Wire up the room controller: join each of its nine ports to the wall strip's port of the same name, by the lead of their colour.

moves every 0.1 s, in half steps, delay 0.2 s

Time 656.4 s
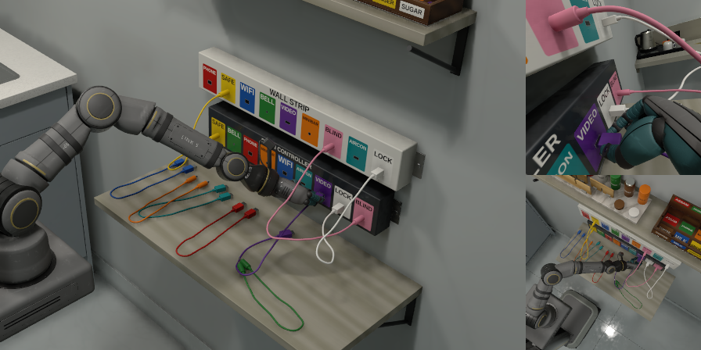C534 R540749605564551558564508423004t509530603i513554605m506538553e422692596

hold
hold
hold
hold
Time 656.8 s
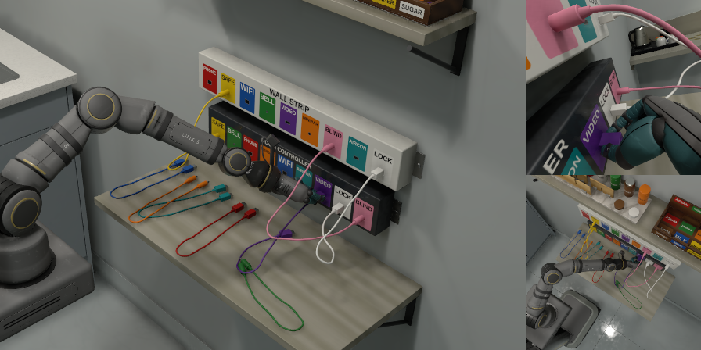C534 R541749606565550556559512420003t508531603i513555605m506538553e422693597

hold
hold
R503502505500498500500t506523490i505475490
R497502497t501504499i501495499
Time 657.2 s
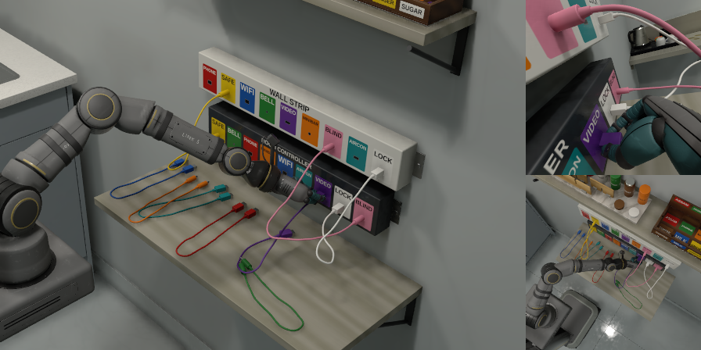C534 R541749606566550556559512420003t508531603i513555605m506538553e422694597

R497502495500500500500t500499500i500501500
Rt500499500
Rt499499500i500501500
Rt500498500i501502500
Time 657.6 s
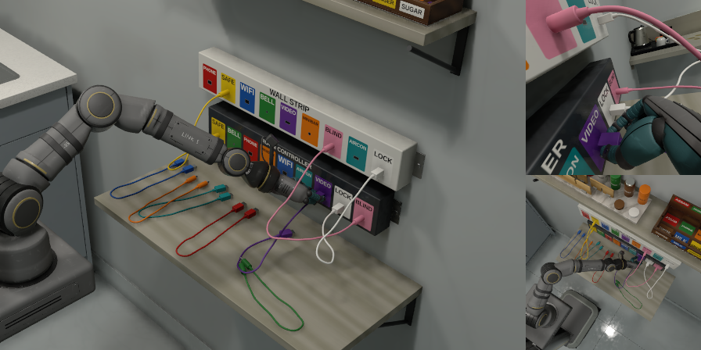C534 R540749606565550556559512420006t508529604i512557606m506538553e421692597

Rt501492500i500504500m500499503
R500496498t503491500i500504499m500499506
R492486493t504494501i500501500m500498506
R479474486i500498500m499499506
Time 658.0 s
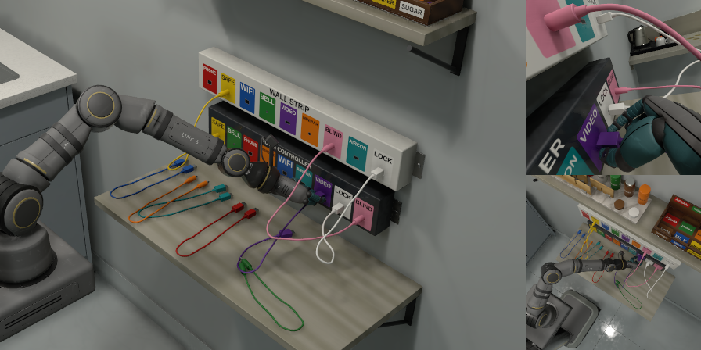C534 R540749606566551556559512420012t509524604i513560606m506538554e421692597

R449466483496502499500
R418470483494504499500m500500503
R395496491490508500500
R384528495488512501500
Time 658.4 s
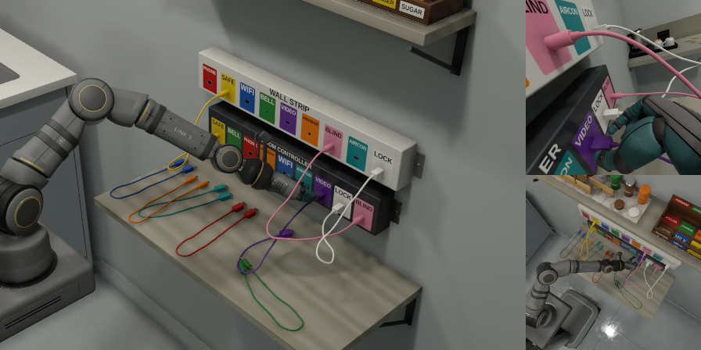C534 R535745603566551555559510420015t512520605i513559606m505536561e418688597

R396564503488514501500
R415590507488516501500t501499500i500501500
R444606508490514500500
R467608509490512500500
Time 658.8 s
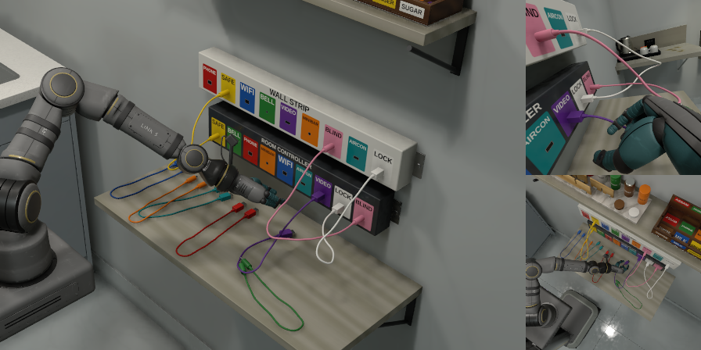C534 R516751603569555547554505416015t512520605i513559606m506536562e400688607

R485594507492510500500t500499500
R495572505494508501500
R498540502
R500518502
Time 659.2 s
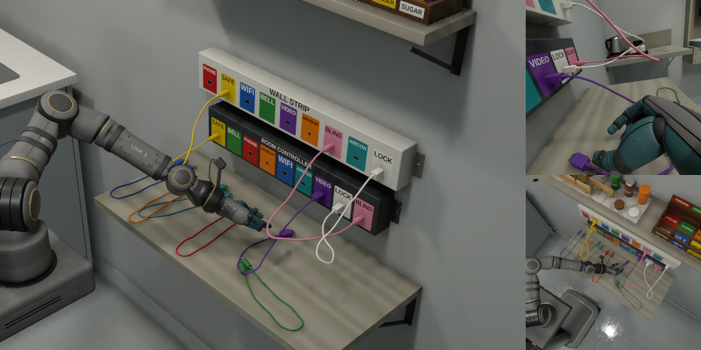C534 R510769604572557539547500412016t513519605i513560606m506536562e393708617

hold
hold
hold
R511502504500502500500
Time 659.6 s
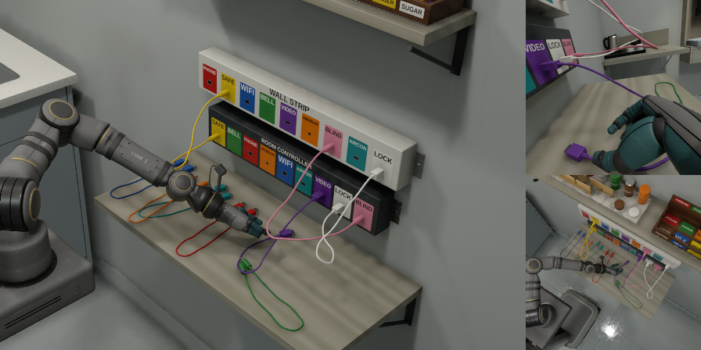C534 R510773604573558538546500411017t513519605i513560606m506536562e392714618

R523506509500504500500
R539512520500508500500
R549518528502510500500
R554530529502510500500e541558493
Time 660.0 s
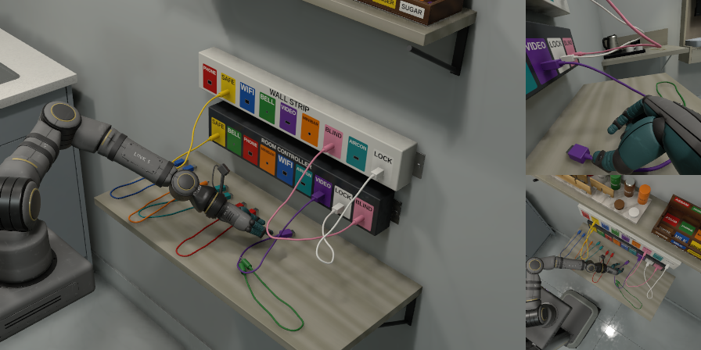C534 R512773605573558536545500411017t513519605i513560606m506536562e393715618

R549538526e541554489
R533538517500504500500e528544490
R518534508e517534492
R507522503e509520496
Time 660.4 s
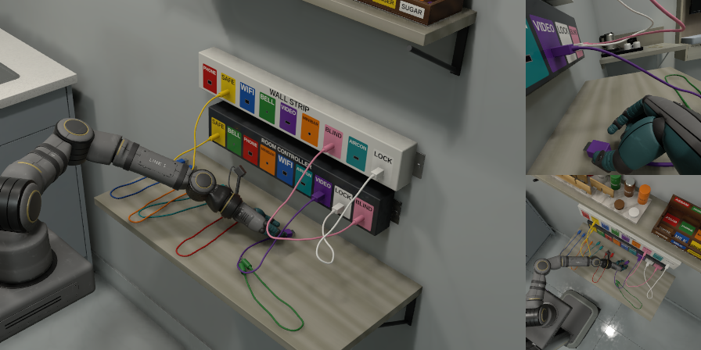C534 R521779610575557533540500408017t513519605i513560606m506536562e400725617

hold
hold
Rt500504500i500496500
Rt500506500i500494500
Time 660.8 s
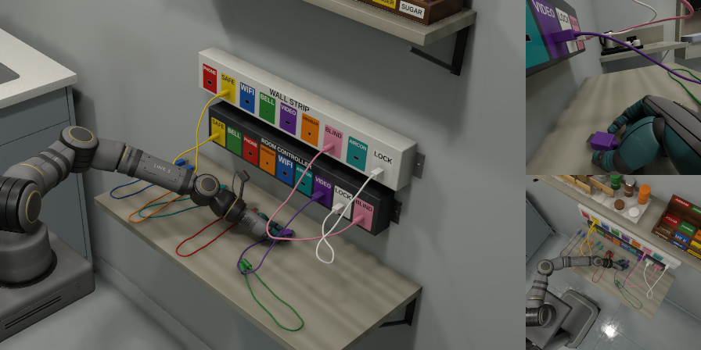C534 R522782611575557532539500408017t513519605i513560606m506536562e402730616

Rt499506500
Rt499505500i500494500
Rt499505500i500494500
Rt499505500i500493500
